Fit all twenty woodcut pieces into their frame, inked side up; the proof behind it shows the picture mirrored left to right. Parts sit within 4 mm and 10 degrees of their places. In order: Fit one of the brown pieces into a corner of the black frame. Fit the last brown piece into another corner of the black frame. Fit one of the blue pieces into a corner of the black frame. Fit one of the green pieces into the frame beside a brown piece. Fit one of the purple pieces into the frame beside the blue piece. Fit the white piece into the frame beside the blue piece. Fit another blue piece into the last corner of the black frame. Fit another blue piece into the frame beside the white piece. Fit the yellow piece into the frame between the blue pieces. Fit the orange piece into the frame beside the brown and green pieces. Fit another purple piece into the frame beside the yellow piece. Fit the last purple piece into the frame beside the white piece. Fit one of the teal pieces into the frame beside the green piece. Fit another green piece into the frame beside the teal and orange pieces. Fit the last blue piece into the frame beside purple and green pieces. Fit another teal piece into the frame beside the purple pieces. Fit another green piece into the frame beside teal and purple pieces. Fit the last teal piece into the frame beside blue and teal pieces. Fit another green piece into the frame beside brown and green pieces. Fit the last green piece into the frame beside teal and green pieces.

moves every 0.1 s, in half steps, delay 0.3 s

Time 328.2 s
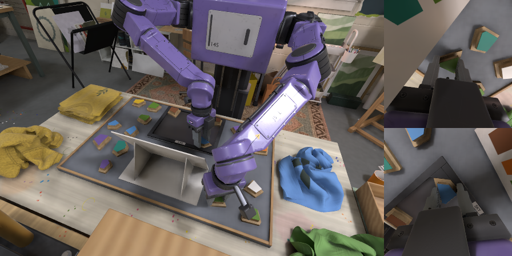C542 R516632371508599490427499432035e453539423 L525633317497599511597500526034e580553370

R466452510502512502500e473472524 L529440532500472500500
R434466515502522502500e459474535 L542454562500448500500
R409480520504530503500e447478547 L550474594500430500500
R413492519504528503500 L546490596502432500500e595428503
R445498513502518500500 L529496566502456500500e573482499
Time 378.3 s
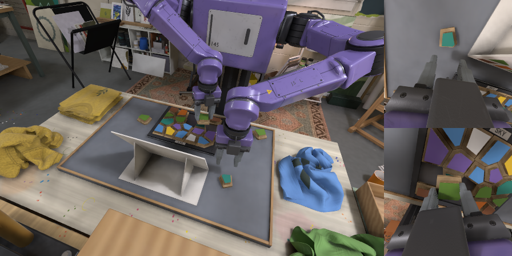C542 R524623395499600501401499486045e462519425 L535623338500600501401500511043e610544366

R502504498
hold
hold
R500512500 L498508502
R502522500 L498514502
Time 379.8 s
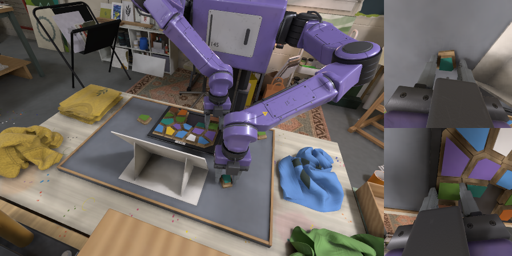C542 R529632394500600500400500497045e469524420 L534634334500600500400500508043e606549366

L500500500500500500497
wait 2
R500496500 L500496500
R500480500e491492506 L500480500
R498458500500498500500e485482514 L502458502500502500500
R485446503500490500500e468476523 L503440517500514500500
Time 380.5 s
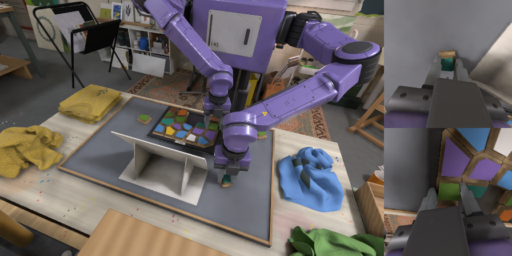C542 R529632394500600500400500497048e470524420 L534634334500600500400500508028e606549366

R462448507500480500500 L505436541500530500500
R422464515500458500500 L507452585500562500500e542480503
R383480518500438500503e390504562 L507472623500592500500e546490504
R358490524500426500500e372520581 L498488648500612500500e534502504
R351494524500420500500e371530595 L485494656500620500500e508504503
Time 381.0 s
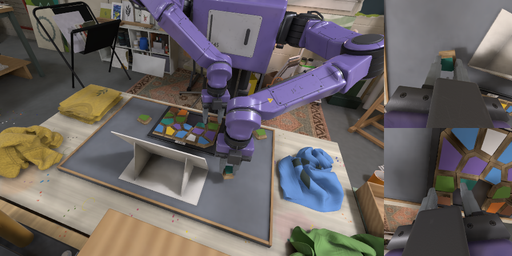C542 R523623395500600499401500485048e461519425 L535623340500600500403500524028e611544366

R349496526500420502500e382534605 L466496655500622498500e478510498
R349500526502420502500e395538613 L451500652500622498500e448514495
R349504526502420502500e408544620 L432502642502620498500e418520494
R349506526502420502500e423546623 L417504634502620498500e397524498
R351508524500420502500e438548621 L405506621502618500500e381530507
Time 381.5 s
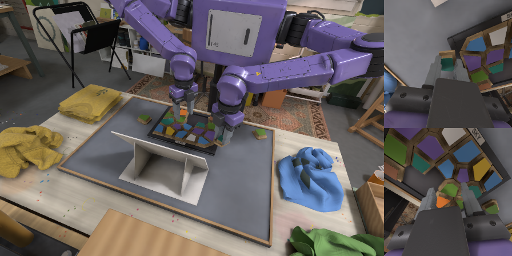C542 R492621399501600499425500434051e434525446 L531621372500600499456501590028e612545366

R360512524500424502500e454548610 L400510606500612500500e379534515
R389524519500440502500e470544580 L417518581500588500500e400536517
R423536513502460502500 L440526552500560500500
R460532505502478502500 L469522525502532502500
R484518499 L488512508
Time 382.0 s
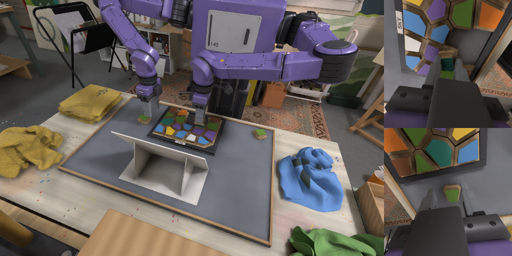C542 R461623404501600499473500404051e421536471 L511623398501600500539500592028e588551368

hold
hold
R500500502 L500500500
hold
hold
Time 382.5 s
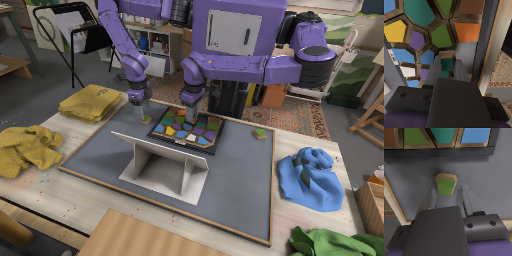C542 R457627405500600500483500402051e420538472 L507626401500600501552500585028e583554369

hold
L500500498
L500500498
hold
hold
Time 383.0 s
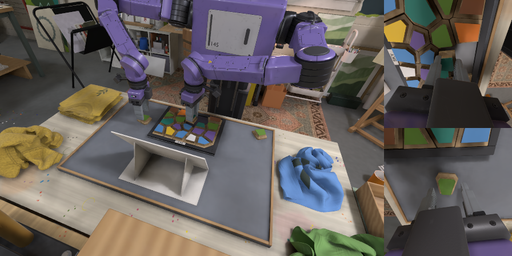C542 R456627405500600500482500402051e420538473 L507626401500600500552500586028e583554369

R500506500 L502510498
R500514500 L502520498498498498500
R500520500500502500500 L502528498
R500522500 L500526500
R500522502 L500520500
R500522500 L500514500e502514500
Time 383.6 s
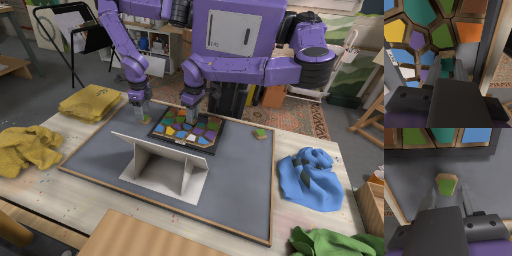C542 R456629405500600500482500402051e420539472 L507629400500600500551500586028e583555369

R502518500 L500508498
R502512500 L498504498
L498502498
R500502500498500500483 L498504500500500500503
hold
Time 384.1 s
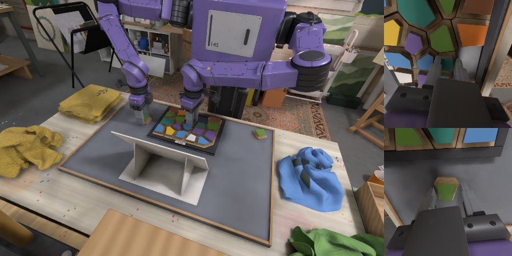C542 R456634405500600500482500402051e420540470 L507632400501600500551500586028e583557370

L500502500
R500500500500500500497
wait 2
R500496500 L500496500
R500478500 L500478500
R502458500500502500500 L504458501500498500500
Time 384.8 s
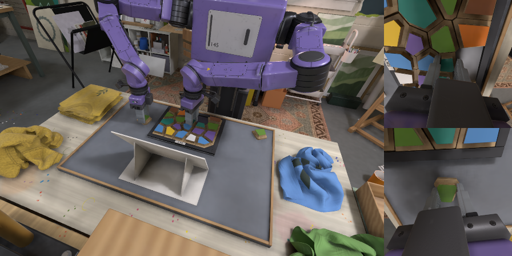C542 R456634405500600500482500402035e420540471 L507632400501600500551500586031e582558370

R518440501500510500500 L519448497500492500500e520466491
R540438501500526500500 L544450492498484498500e539462487
R583452501500554500500 L591464482499470496500e579466477
R620470499502580500500e530454422 L632476475497456493520e612460477
R646486500502596500500e545448394 L662490470497444491500e643464485
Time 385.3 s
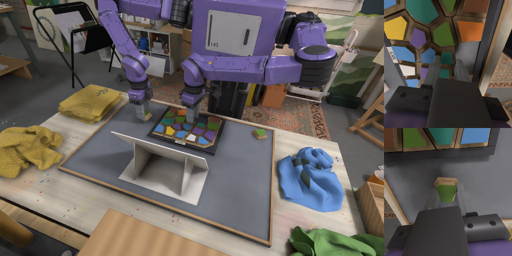C542 R459625405500600499476499403035e420537472 L510625399501600500547500588031e585552368

R656494501502602500500e562446381 L672496468497440491500e655468499
R658498502500604500500e579448376 L674500470500440490500e664476513
R656502503500604498500 L672502472500440490500e669486532
R652506503498602498500 L667504473502440488500e668496550
R644510503498598498500 L659510475502444490500
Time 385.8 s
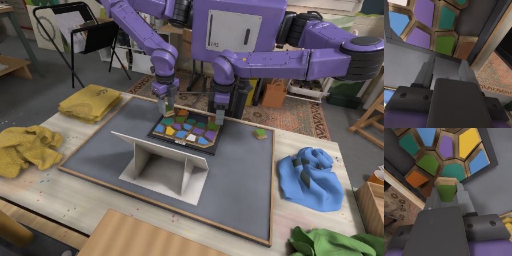C542 R488621405499600500421499439035e431525451 L542621393506600499511500599051e615545366

R615520502498578498500 L627524482502456490500
R581528500500554498500 L589538489501470494500
R543524499500528498500 L546534494501484494500
hold
L502506498
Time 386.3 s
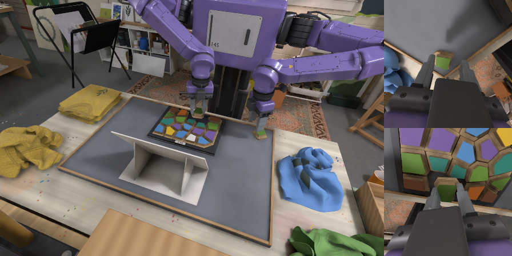C542 R516624406499600500400499500035e454518430 L573625389511599503474499597051e646546378

hold
hold
hold
hold
hold
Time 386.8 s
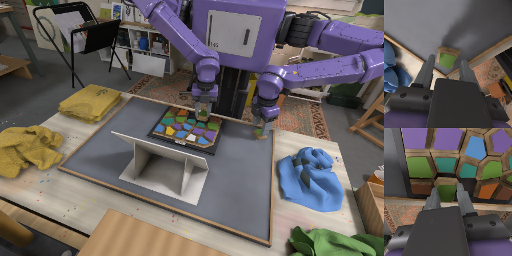C542 R518626406500600500400500505035e456519428 L575627388512599504471500596051e648547379

L500498502
hold
hold
L500500500
hold
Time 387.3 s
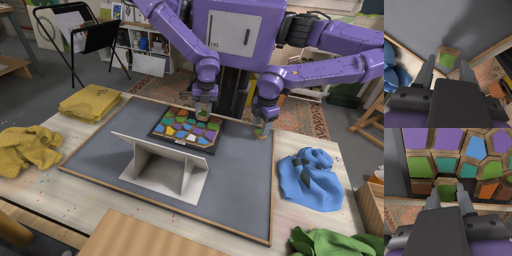C542 R518626406500600500400500505035e456519428 L575627388512599504471500596051e648547380

hold
R500510500498502498500 L500506500498500502500
R500520498 L502512500
R500526498 L502518500
R500524498 L502520500
R500518500e502516490 L502522500
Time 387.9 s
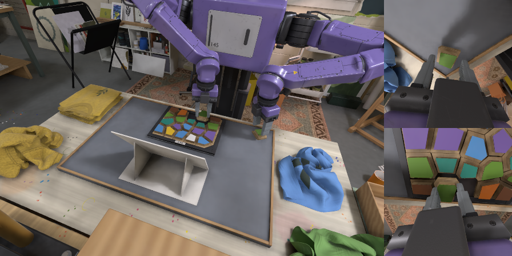C542 R518627406501600500400501505035e456520428 L575628388512599503471500596051e648547380

R502514500 L502522500e500512498
R502508500 L502518502e500510498
R502506498 L500512500e502508498
Le502504502
R502502500500500500503 L500502500500500500483
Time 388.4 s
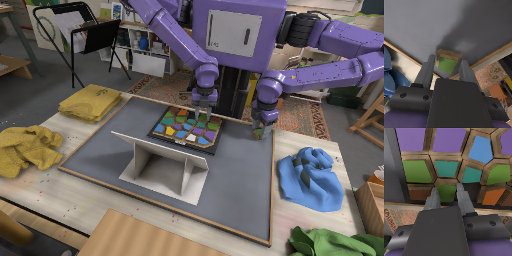C542 R518632406501600500400501505035e457523426 L575633388512599503471500596051e647550379

R500502500
R500502500
L500500500500500500497
R500496500 L500496500
R500478500 L500478500
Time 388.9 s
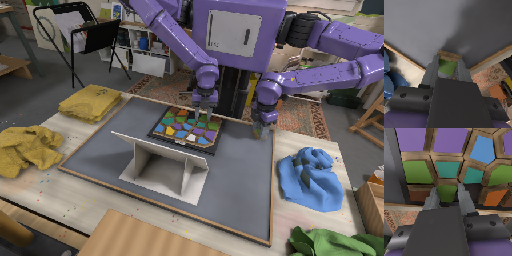C542 R519632405501600499400501505038e457523426 L575633388512599503471500596036e647550379

R496458501 L498458502
R482448501 L484442507500504500500
R457450503500498500500e455476545 L465440514500508500500
R410464504500494500500e421488569 L426454526500514500500
R367476505500490500540e398502594 L390474535500520500500e371478437
R338478506502490500540e387510620 L366488543500526498500e338486431
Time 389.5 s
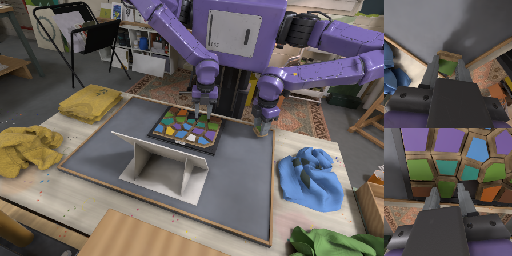C542 R517625405501600499400501505038e454518430 L574626389511599503472500596036e647546379

R330472506502490500540e395516636 L357494548500528500500e327492445
R332464511502488502526e407522646 L359496548500528500500e329498468
R334458511500488502500e425528649 L361498549502528502500e336504485
R334458509500488502500e442538644 L361502549502528502500e342512500
R332458507500488502500e457544630 L361504549502528502500e351516518
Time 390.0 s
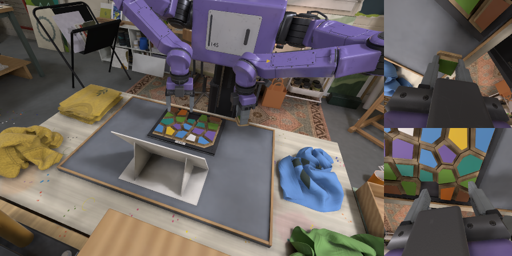C542 R487619406501600500400501499092e431520456 L550621396513599501489501599036e614542367

R334460507502488502500e470548612 L362506547500526502500e357520527
R342462507502490502500e482546590 L368508544500526502500e370524534
R375470506502492502500 L396518534500520502500e403526534
R414478503 L431524524500514502500e437528525
R455488502 L466522510
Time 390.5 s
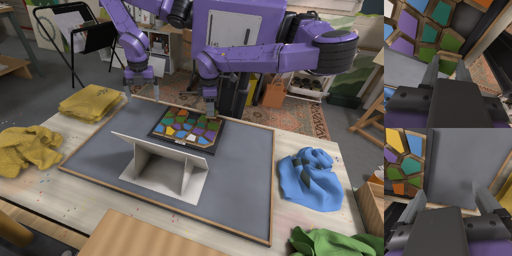C542 R452610408501600499401501489094e421530484 L520622407513599498509500600036e581545370

L487512502500504502500
R496498499
hold
hold
L498512500502500500500
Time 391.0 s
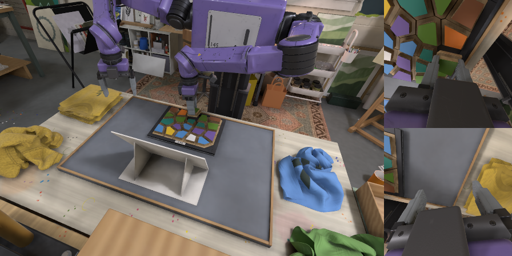C542 R437606408501600499401501487094e420533489 L508625411512599497518500598036e572549373

L498522498
L500528498
L500526500
R500500500 L500520500500500502500
L500514500
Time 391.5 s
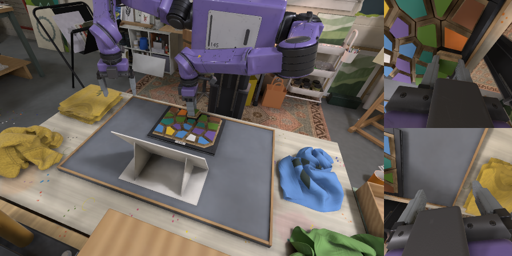C542 R437606408500600500401500487094e420533489 L508628411512599498518500598036e572551373

L500508500
L500504500
L500502500
L500502500500500500503
hold
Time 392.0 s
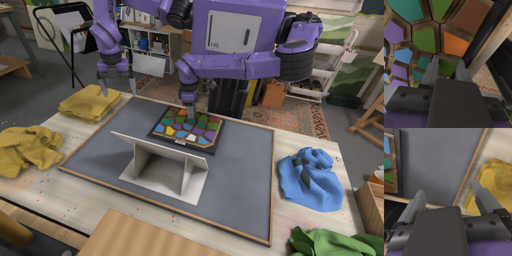C542 R437606408500600500401500487094e420533489 L508631411511599498518500598036e572553373

L500498500
L500480502e500494500
L502458500500498500500e505480497
L503446496502488502500
L506440489501474504500
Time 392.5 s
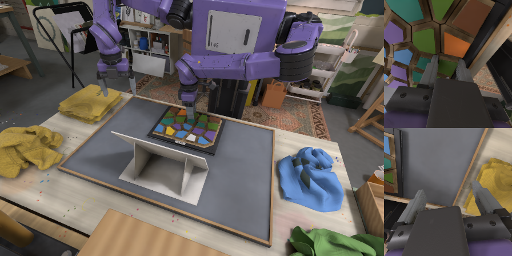C542 R437606408500600500401500487094e420533489 L507631411511599498518500598039e572552373

L508412477501446508500e541436485
L512382466500422510540e555410487
L514358458498406512540e564394493
L515358460496406511540e567392502
L512384468496424509516
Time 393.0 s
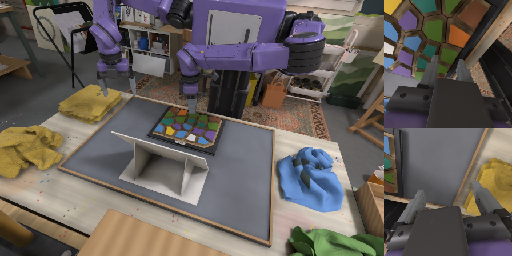C542 R437606408500600500401500487094e420533489 L508617408508600500498500600039e579541371

L508420479497448508500
L504460489499472504500
L501484494
hold
hold
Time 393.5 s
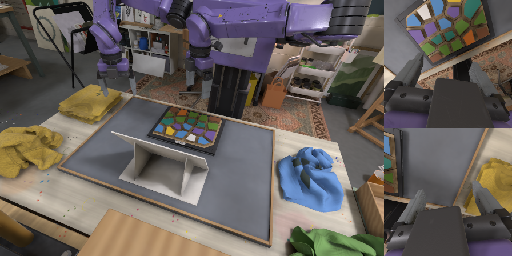C542 R437606408500600500401500487094e420532489 L511592401499600500444500583094e589523372

hold
hold
hold
hold
hold
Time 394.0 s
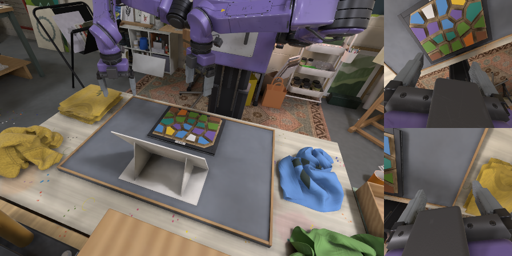C542 R437606408500600500401500487094e420532489 L511591401499600500442499581094e589523372

hold
hold
hold
hold
hold
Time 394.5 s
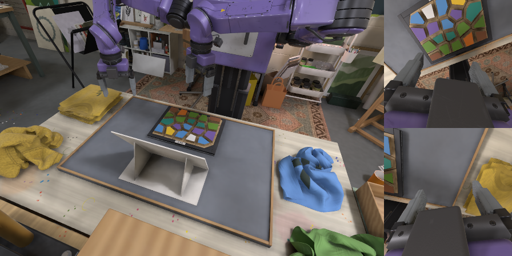C542 R437606408500600500401500487094e420532489 L511591401499600500442499581094e589523372

done
